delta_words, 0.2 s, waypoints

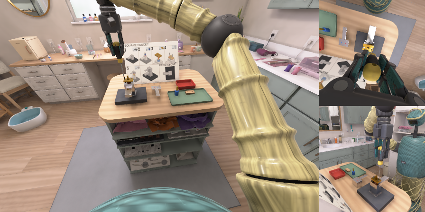R -217 163 626, -1 100 0, -100 0 -9, 31. Base. Camera 462, -1 65 76, 100 2 0

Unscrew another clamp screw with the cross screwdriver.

R up 6 away 1 cw 2 close 31 B500500500
